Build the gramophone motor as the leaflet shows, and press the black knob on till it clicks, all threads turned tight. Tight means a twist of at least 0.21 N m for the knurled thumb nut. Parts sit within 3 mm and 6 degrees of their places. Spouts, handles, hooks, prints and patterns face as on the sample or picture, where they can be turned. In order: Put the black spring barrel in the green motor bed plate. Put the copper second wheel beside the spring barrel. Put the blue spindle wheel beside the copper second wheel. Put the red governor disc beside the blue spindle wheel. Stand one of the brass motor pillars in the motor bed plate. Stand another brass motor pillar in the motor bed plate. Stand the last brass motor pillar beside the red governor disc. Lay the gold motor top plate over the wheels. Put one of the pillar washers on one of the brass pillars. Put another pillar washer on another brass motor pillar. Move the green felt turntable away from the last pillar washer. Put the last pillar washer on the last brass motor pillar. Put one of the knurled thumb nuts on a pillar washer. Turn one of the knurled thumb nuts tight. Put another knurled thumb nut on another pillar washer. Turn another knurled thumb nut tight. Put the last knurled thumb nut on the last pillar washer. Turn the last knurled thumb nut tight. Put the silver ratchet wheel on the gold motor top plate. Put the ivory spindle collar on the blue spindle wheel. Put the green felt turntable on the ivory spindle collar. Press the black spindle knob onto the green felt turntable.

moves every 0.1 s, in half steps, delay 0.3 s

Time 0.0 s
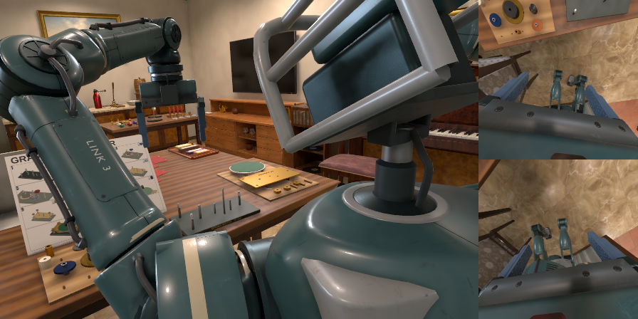C516 R555538406499600501597500525110e626501385 L465535412500600500597500524110e442500343

hold
R500496500 L500496500
R500484500e500484500 L500484500e500484500
R500468500e500466500 L500468500e500466500
R500454500e500454500 L500454500e500454500
R500446500e498454499 L500446500e504454502
R500446500e498456499 L500446500e504456502
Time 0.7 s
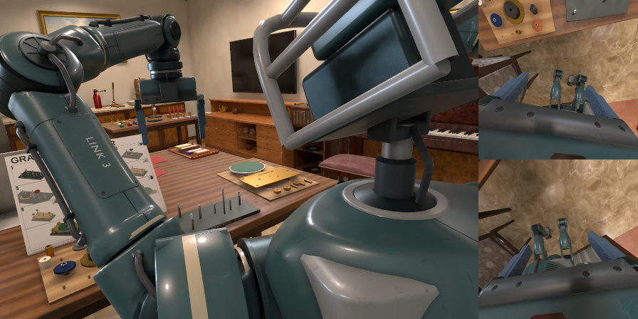C516 R555534406499600501597500525110e626498385 L465532412500600500597500524110e442496343

R500456500e498458499 L500456500e500458500
R500462500e500458500 L500462500e498458499
R500458500e500458500 L500458500e500458500
R500458500e500458500 L500458500e500458500
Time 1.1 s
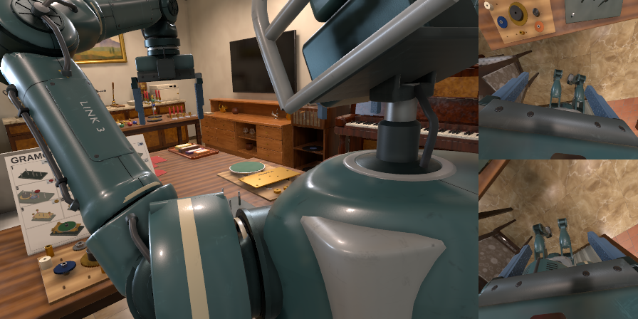C516 R555524406499600501597501525110e626488385 L465521412500600500597500524110e443487344

R500460500e500458500 L500458500e500458500
R500466500e502460501 L500466500e498460499
R500476500e504466502 L500478500e494466499
L500492500
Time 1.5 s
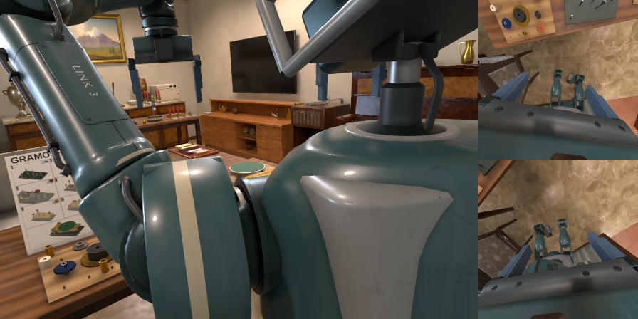C516 R555515406499600501597500525110e625479385 L465512412500600500597500524110e443478344

hold
hold
hold
hold
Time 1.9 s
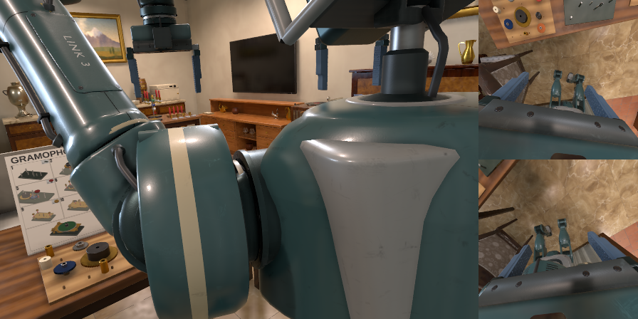C516 R555512406500600501597500525110e626475385 L465510412500600500597500524110e442474343

B501499501
B508497503
B518494507
B529491511
B538488515
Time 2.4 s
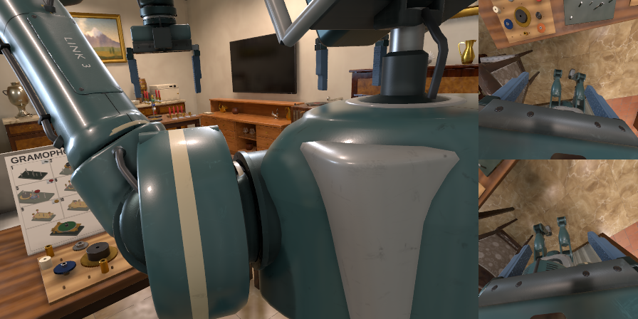C516 R555512407499600501597500525110e626475387 L465509412500600500597500524110e442474344

B547485519
B555482522
B560481524
B564480525
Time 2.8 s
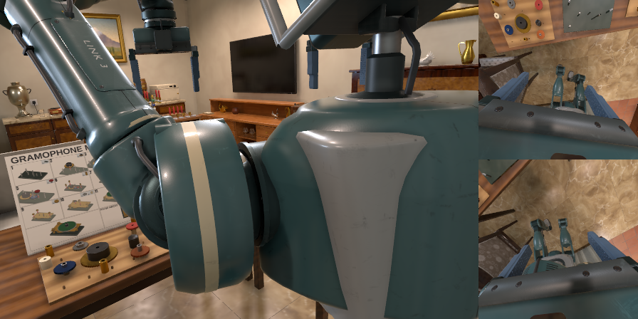C516 R552512423499600501596500529110e624475406 L462509425500600500596500528110e442474356

B566480526
B566479526
B564480526
B561481525
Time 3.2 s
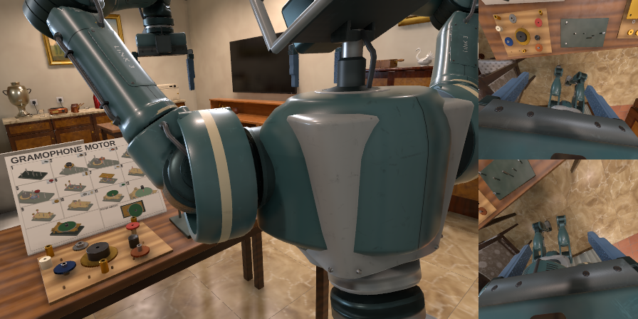C516 R546512452499600501593500536110e618475439 L456509447500600500594500535110e441474376

B555483522
B548484519
B540487516
B531490513
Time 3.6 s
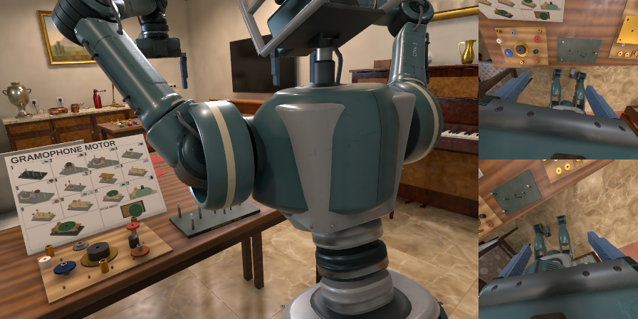C516 R537512479499600500591500542110e611475472 L448510468500600500591500542110e438474396

B521493508
B510496504
hold
hold
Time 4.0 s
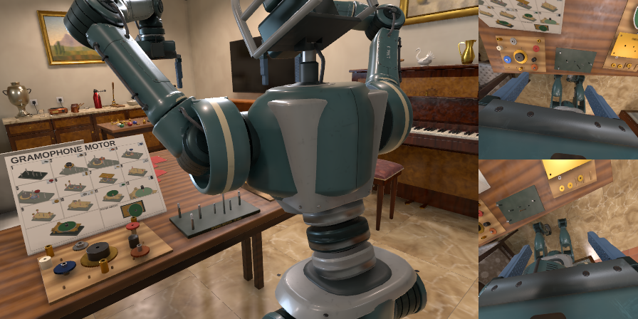C516 R532512493499600500589500546110e606475489 L443510479500600499589500545110e436474406

hold
hold
hold
hold
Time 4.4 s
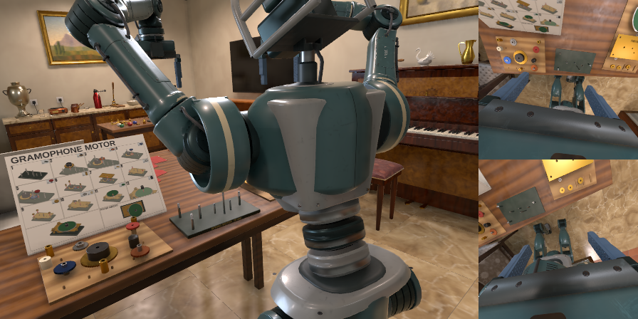C516 R532512493499600501589500546110e606475489 L443509479500600500589500545110e436474407

hold
R510512504500502500500 L494514492500498500460e484512494
R524526506500506500500 L485530484e465526485
R543548509500512500500 L473552470500494500500e445544472
R557564514500516500500 L465570458500492500500e440548457
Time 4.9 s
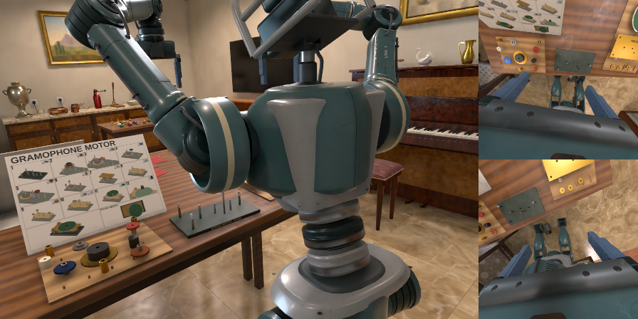C516 R532512494499600501589500546110e606476490 L443510479500600500589500545110e435474406

R568576518500518500500 L459584450500490500500
R573582517500518500500 L456588447500490500500e445562445
R575584519499518499500 L455588449500490500500e449568446
R575582519499518499500e570584509 L455588449500490500500
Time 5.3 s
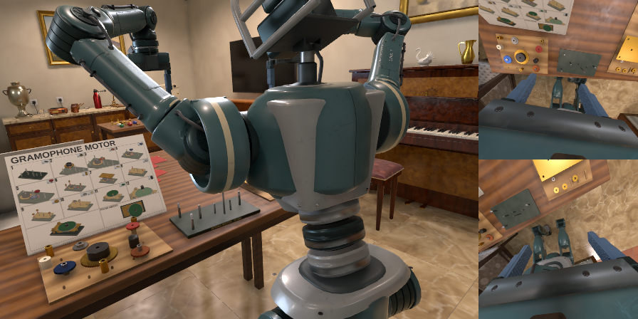C516 R542523496499600501593501538110e619483491 L437522472500600500587500549074e423484398

R575582519500520500500 L456590447499490499500e459574447
R575582519501520499500 L456590447499490499500
R573582517500520497500 L453590447500490500500
R572580516499518499500 L455588449500490500500e480580444
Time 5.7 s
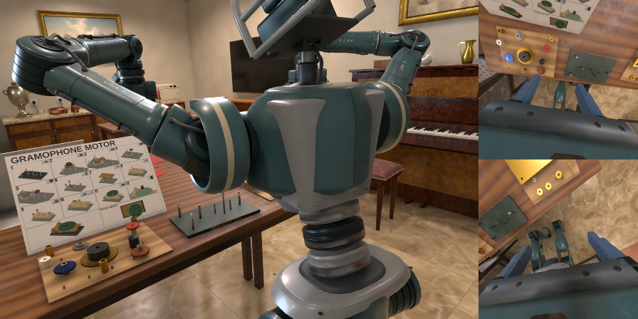C516 R558541500499600500597501525110e634500492 L427540461500600500583500556070e414498386

R575582519500518500500 L456590447499490501500e486584444
R575582519501518499500 L455590446499490501500e494580444
R570578517501518499500 L455588446500490500500e503572443
R565572515499518499500e534584444 L455590446500490500500e508570446
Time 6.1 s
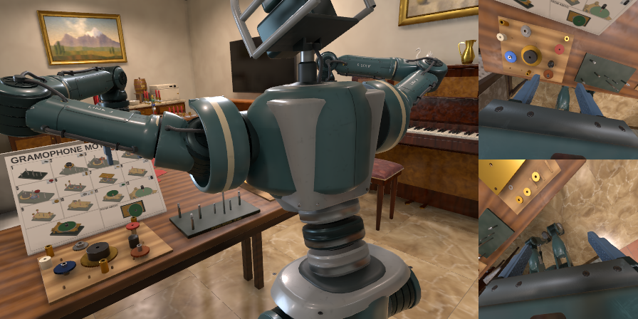C516 R573558504499600500599501511110e647522487 L418559450501600500579499562070e409516374

R550556513499514499500e526552450 L453590447499490501500
R534536509500508497500e518524465 L453590447499490501500
R516516506501504499500 L456584450500490500500
L459578453500490500500
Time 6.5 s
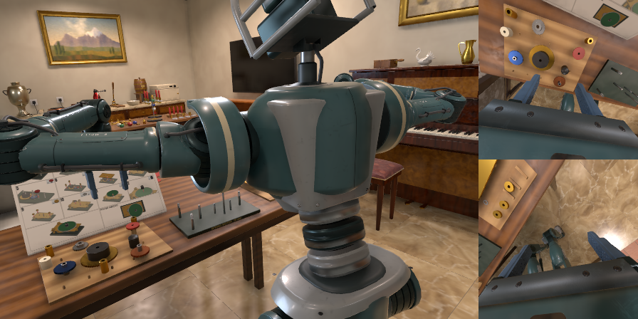C516 R587574507499600499600501498110e654539476 L408578439500600500574500567070e410530363

R500500500 L470558465
L480540477501496501500
L491518489
L497506495499498501500
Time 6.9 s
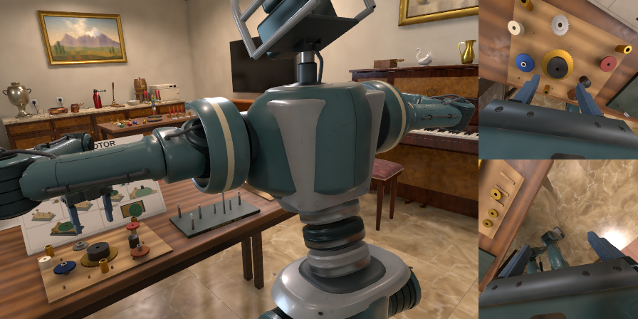C516 R591577508500600500600500495110e655541474 L399595429501600500569500573070e414537355

hold
hold
L503500511
L508502521
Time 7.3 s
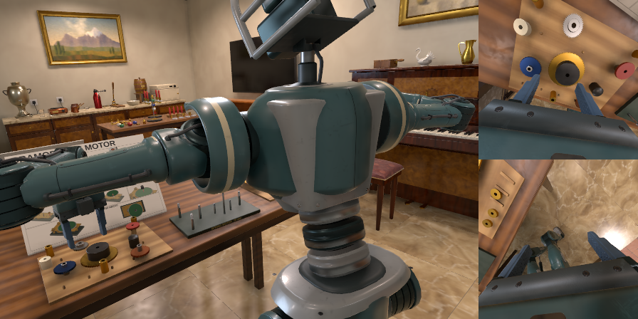C516 R591577508500600500600500495110e655541474 L397599427500600500568500574070e414538354

L510508525
L510514522
L506524514
L502534504
